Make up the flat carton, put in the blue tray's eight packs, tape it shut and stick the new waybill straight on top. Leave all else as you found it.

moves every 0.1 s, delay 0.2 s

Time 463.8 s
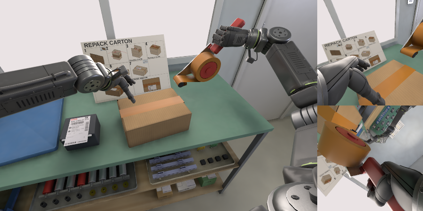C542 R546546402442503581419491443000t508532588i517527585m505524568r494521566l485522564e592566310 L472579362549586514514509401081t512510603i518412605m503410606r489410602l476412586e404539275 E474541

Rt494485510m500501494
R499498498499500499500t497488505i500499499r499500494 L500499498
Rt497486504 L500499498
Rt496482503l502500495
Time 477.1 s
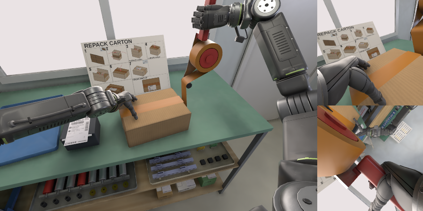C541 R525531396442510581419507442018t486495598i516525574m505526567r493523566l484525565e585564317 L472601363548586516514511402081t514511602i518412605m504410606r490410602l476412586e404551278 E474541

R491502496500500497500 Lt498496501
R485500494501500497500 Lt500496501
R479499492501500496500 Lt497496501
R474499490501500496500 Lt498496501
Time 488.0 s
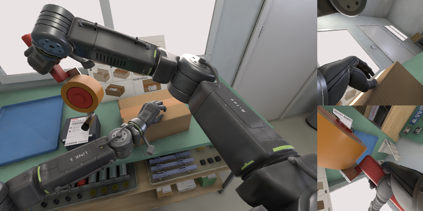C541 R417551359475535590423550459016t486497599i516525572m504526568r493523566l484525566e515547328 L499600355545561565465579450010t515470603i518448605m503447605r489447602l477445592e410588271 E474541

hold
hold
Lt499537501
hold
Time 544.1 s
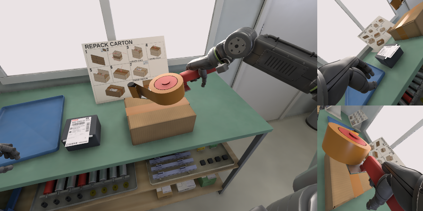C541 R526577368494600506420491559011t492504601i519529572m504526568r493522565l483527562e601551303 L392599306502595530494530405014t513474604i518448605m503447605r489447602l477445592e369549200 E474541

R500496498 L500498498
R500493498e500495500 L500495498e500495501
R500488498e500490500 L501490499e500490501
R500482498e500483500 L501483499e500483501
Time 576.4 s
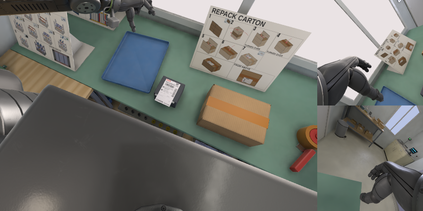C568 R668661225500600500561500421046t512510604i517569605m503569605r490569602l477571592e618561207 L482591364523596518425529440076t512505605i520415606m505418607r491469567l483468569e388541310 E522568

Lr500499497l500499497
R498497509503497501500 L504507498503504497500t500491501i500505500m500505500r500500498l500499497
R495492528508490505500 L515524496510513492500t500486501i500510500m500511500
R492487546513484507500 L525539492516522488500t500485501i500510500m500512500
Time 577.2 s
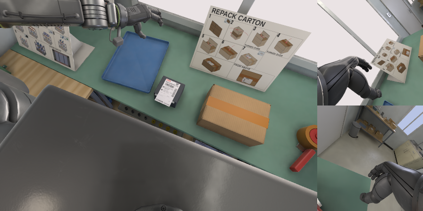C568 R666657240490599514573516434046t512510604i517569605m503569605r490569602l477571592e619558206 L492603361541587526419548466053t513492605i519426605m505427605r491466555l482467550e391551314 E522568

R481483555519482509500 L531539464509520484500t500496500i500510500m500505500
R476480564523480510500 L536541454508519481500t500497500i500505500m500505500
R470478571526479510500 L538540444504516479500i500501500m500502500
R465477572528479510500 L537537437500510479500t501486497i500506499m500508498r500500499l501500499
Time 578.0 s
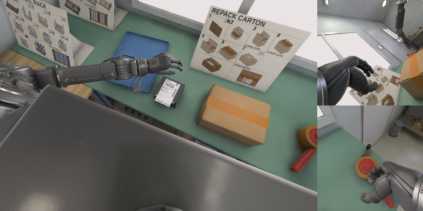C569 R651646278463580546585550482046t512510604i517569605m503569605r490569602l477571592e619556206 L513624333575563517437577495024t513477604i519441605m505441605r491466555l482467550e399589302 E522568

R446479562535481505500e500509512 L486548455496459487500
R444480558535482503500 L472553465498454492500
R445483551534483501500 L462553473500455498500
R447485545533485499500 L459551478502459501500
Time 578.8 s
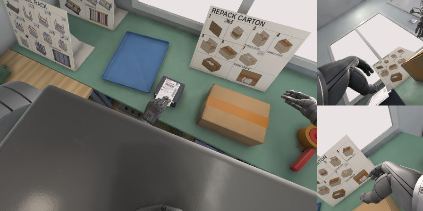C568 R617633316434536566575542552046t512510604i517569605m503569605r490569602l477571592e616570211 L501652312554549569473587459030t512482605i519439605m505439605r492466556l482467550e425612231 E522568

R453497507539484481500e428585500
R458501496538484473500e431569503
R464504485535484467500e442549502 L499501500500499500500
R475507472529485461500e461528492
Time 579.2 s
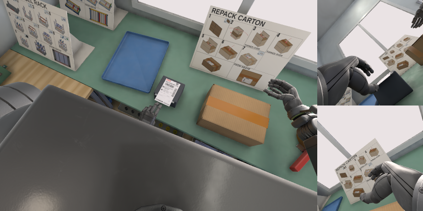C568 R601630322425522563565505576046t512510604i517569605m503569605r490569602l477571592e600597209 L493658309539550577477587455030t512482605i519439605m505439605r492466556l482467550e433610222 E522568

R485507460522486457500e478511480
R498506448513488453500
R508504440505490451500
R517502433497492450500
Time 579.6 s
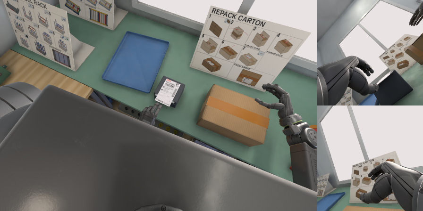C568 R594633313428535559544458579046t512510604i517569605m503569605r490569602l477571592e586609207 L494658309539550577477586455030t512482605i519439605m505439605r492466556l482467550e434610222 E522568

R524500429491495451500
R529497426486497453500e519440433
R532495425482499456500e518430436
R533493426478501459500e515424443
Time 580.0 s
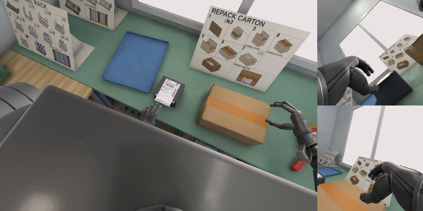C568 R601635293453570553512445583046t512510604i517569605m503569605r490569602l477571592e588601190 L494658309539550577477587455030t512482605i519439605m505439605r492466556l482467550e434610222 E522568

R531492433478502464500e504436453 L499500500
R521493454484501475500e498459470
R511495475491500486500
hold
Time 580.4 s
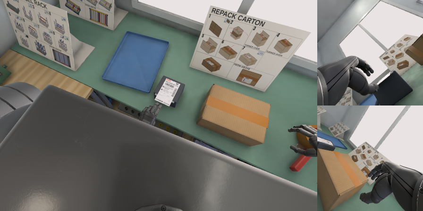C568 R612633269489593535493464593046t512510604i517569605m503569605r490569602l477571592e591579171 L494658309539550577477587456030t512482605i519439605m505439605r492466556l482467550e434610222 E522568

R501500497498500498500
hold
R500500500
hold
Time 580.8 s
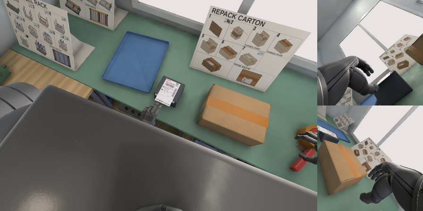C568 R615633265497595530490470595046t512510604i517569605m503569605r490569602l477571592e590575167 L494658309539550577477587455030t512482605i519439605m505439605r492466556l482467550e434610222 E522568

hold
hold
R499501501 L499500502
hold
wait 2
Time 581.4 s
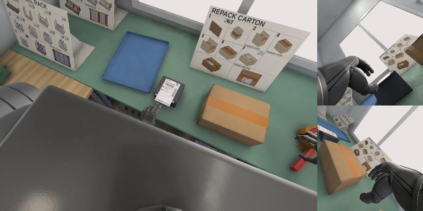C568 R615633265497595530490470595046t512510604i517569605m503569605r490569602l477571592e591574167 L494658309539550577477587455030t512482605i519439605m505439605r492466556l482467550e434610222 E522568

L500501501
L502505506
L505510513
L507513518
L508515520500501500500
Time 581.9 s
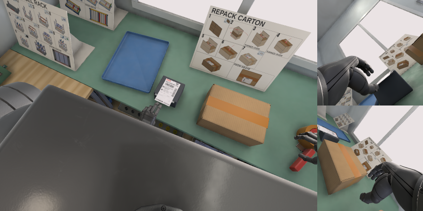C568 R615633265497595530490470595046t512510604i517569605m503569605r490569602l477571592e591574167 L494659310539550577477587455030t512482605i519439605m505439605r492466556l482467550e434610223 E522568

L508512519
L508507519
L507503518e504508516
L507501517e502507515
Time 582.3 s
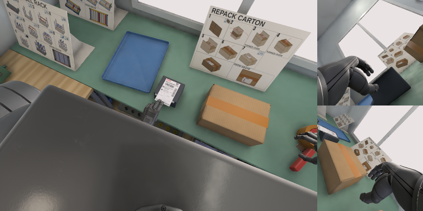C568 R615633265497595530490470595046t512510604i517569605m503569605r490569602l477571592e591574167 L496663315539550577477587456030t512482605i519439605m505439605r492466556l482467550e437614229 E522568

L505500512
hold
L500500503
hold
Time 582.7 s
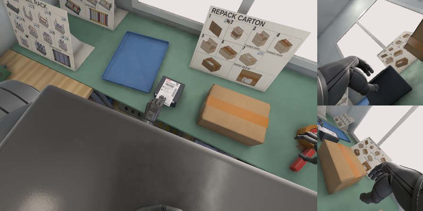C568 R615633265497595530490470595046t512510604i517569605m503569605r490569602l477571592e591574167 L499664321540550577477587456030t512482605i519439605m505439605r492466556l482467550e438616233 E522568

hold
Lt500496500i500503500m500503500
Lt500494500i500505500m500505500
Lt500494500i500505500m500505500
Lt500495500i500505500m500505500
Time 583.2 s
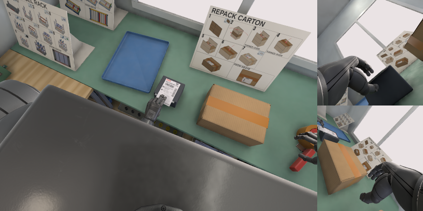C568 R615633265497595530490470595046t512510604i517569605m503569605r490569602l477571592e591574167 L499664321539550577477587456029t513481605i519440605m505440605r492466556l482467550e438617234 E522568

Lt500496500i500505500m500505500
Lt500495500i500506500m500505500
Lt500495500i500506500m500505500
Lt500495500i500506500m500506500
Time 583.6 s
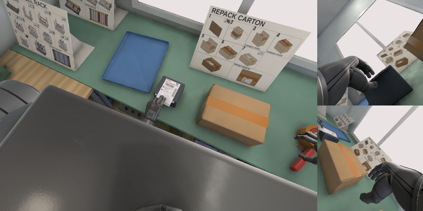C568 R615633265497595530490470595046t512510604i517569605m503569605r490569602l477571592e591574167 L499664321539550577477587456016t513475605i519446606m505446605r492466556l482467550e438617234 E522568

Lt500495500i500506500m500506500
Lt500495500i500506500m500506500
Lt500495500i500502500m500501500
Lt500496499i500503499m500503499
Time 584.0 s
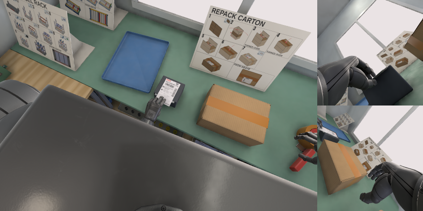C568 R615633265497595530490470595046t512510604i517569605m503569605r490569602l477571592e591574167 L499664321539550577477587456004t513469605i520453606m505453606r492466556l482467550e438617234 E522568

Lt501491496i499505497m499505497r500500498l500500498
Li499506497
Lr500500497
Lt501494498l500500498
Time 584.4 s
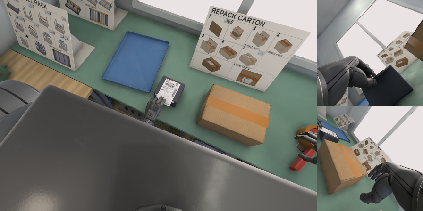C568 R615633265497595530490470595046t512510604i517569605m503569605r490569602l477571592e591574167 L499663321539550577477587456002t513468605i520454606m506453606r492466556l482467550e438617234 E522568

Lr500500498
Lr500500498l501500498
Lr500500498l501499498
hold
Lr500500498l500500498
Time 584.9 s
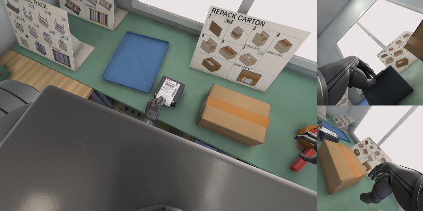C568 R615633265497595530490470595046t512510604i517569605m503569605r490569602l477571592e591574167 L499663322540549577477587456000t513467604i520454605m505454606r492466551l483467546e438617234 E522568

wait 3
L498500499
L497497497
L496494494
L495492491
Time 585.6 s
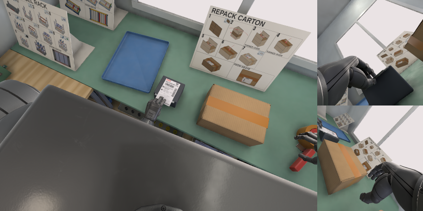C568 R615633265497595530490470595046t512510604i517569605m503569605r490569602l477571592e591574167 L499663321540549577477587456000t513467604i520454605m505454606r492467549l482467544e438617234 E522568

L493489488
L492487485
L492484485
L492483486
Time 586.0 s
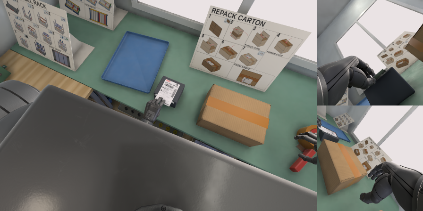C568 R615633265497596529490470595046t512510604i517569605m503569605r490569602l477571592e590574167 L498661319539550577477587456000t513466604i520455605m505455605r492467549l482467544e436615231 E522568

L492482487
L492479486
L491475483
L489469480t499495498r500499499l500499499
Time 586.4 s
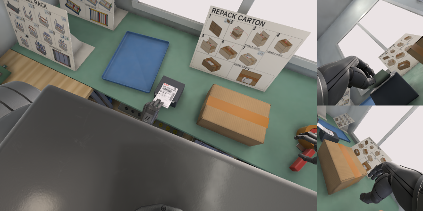C568 R615633265497595530490470595046t512510604i517569605m503569605r490569602l477571592e591574167 L496656315539550577477587456000t513466604i520456605m505456605r492467549l482467544e434612226 E522568

L488465479
L488462478e479475476
L489463479e475476481
L492473485r500499500e479482489
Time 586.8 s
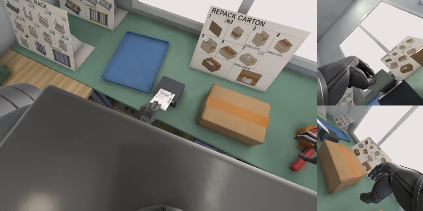C568 R615633265497595530490470595046t512510604i517569605m503569605r490569602l477571592e591574167 L493647309539550577477586455000t513466604i520456605m505456605r492466549l482466544e430606218 E522568

hold
hold
hold
L499499501
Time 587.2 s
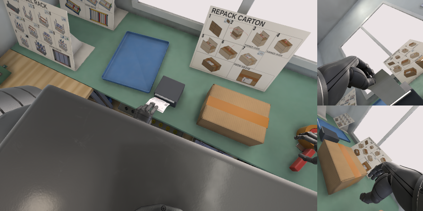C568 R615633265497595530490470595046t512510604i517569605m503569605r490569602l477571592e591574167 L490638304539550577477586455000t513466604i520456605m505456605r492465548l482466544e423600213 E522568

hold
hold
E493499
E471496
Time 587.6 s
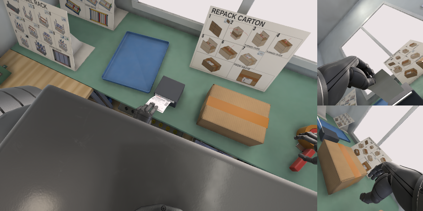C568 R615633265497595530490470595046t512510604i517569605m503569605r490569602l477571592e591575167 L490638304539550577477587456000t513466604i520456605m505456605r492465548l482466543e423599213 E522568

E438491
E403485
E376481
E361479
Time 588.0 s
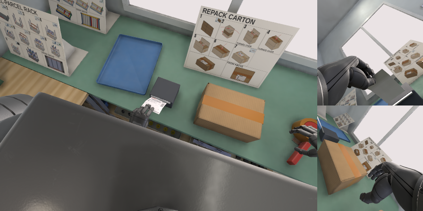C568 R612633276494595529482470594046t512510604i517569605m503569605r490569602l477571592e597575176 L484638303532550580481587454000t513466604i520456605m505456605r492465548l482466543e425600207 E517568

E363479
E379482
E410487
E446492
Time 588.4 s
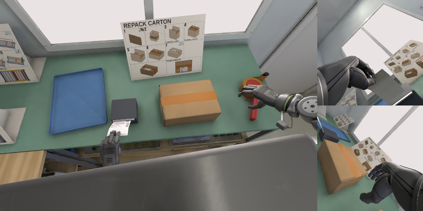C563 R576634328480595522437470571046t512510604i517569605m503569605r490569602l477571592e613576235 L452639287487550586507587451000t513466604i520456605m505456605r492465548l482466543e450601174 E487563

hold
hold
hold
hold
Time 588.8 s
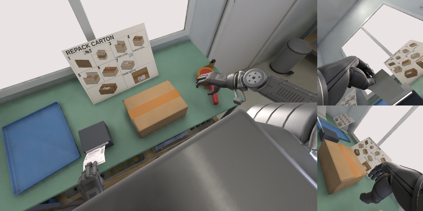C560 R543635348474595515418470549046t512510604i517569605m503569605r490569602l477571592e608576271 L438639271461550578522587455000t513466604i520456605m505456605r492465548l482466543e471601163 E469560

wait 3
Rt500497501i500504501m500502500r500501500
Rt500490501i500510501m500508501r500505501l500502500 Lt498494498i499502500
Rt500484500i501516500m500515501r500510501l500507498
Rt500483498i500515498m500518499r500517500l500512496
Ri500510498l500514495
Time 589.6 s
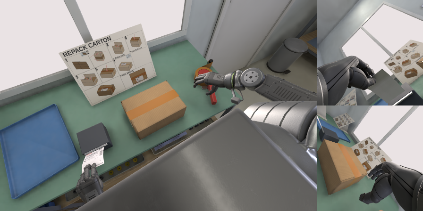C560 R542635348474595515417470548053t512507605i517574606m503571606r490570602l477571592e607577272 L438640270461550577522587455000t513466604i520456605m505456605r492465548l482466543e471601163 E468560

Rm500507499r500509499l500509496
Rr500505499
Rl500502499
Rr500502500l500501500
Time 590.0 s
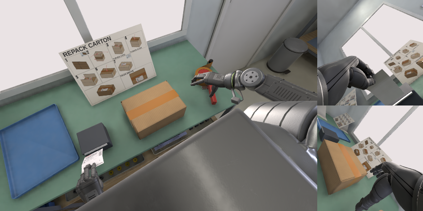C560 R542635348474595515417470548080t512491603i517588605m503589605r489587602l477586587e607577272 L438640270461550577522587455000t512466604i519456605m505456605r492465548l482466543e471601163 E468560

R493499500500498500500t500508501i500496501m500496500r500495500l500499501 L502498506502503500500
R474499504498492499500t500509501i500495501m500495500l500497502e495506521 L509490523507513503500e463518504
R457498508497487497500t500508501i500495501r500495500l500497502e492503542 L517482542513524505500e439530513
R454496514497486494500t500506500i500495500m500495500r500494500l500496502e491492557 L524476555515534507500e422536524
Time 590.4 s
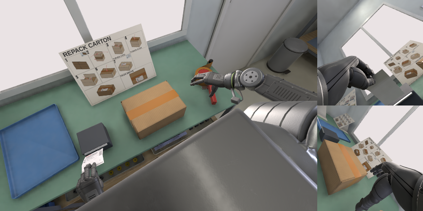C560 R541635349474595515417470547080t512494604i517587605m503588605r489587602l476586587e607577272 L438639271462549578521587456000t512466604i519456605m505456605r492465548l482466543e471602163 E468560

R463495516497488492500t500506500i500495500m500495500r500494500l500496502e492482556 L527474561514538507500e415535537
R478495513499493493500t500506500i500496500m500495500r500494500e494483539 L531474562511541506500e411531548
Rt500506500i500496500m500495500r500494500l500497501e497490520 L536476561508542506500
Rt500507500i500495500m500495500r500494500l500496501 L541479559503543505500
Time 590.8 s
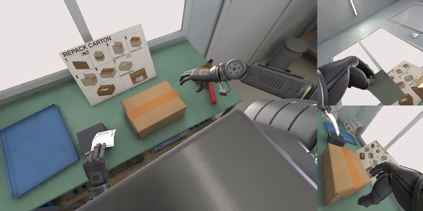C560 R529634352478597508410477536065t512502604i517580605m503581605r490579602l476582589e605575286 L447631288488534593502594466000t512466604i519456605m505456605r492465548l482466543e452611169 E468560

Rt500506500m500495500r500494500l500497501 L544483557499543505500
R500499499500500500500t500505500i500496500m500495500r500494500l500495502 L547488555495543504500
Rt500504500i500496500m500495500r500495500l500491501 L550493554492542504500t500495498i500503498m500502499
Rt500504500i500495500m500495500r500495500 L553499552489542505500
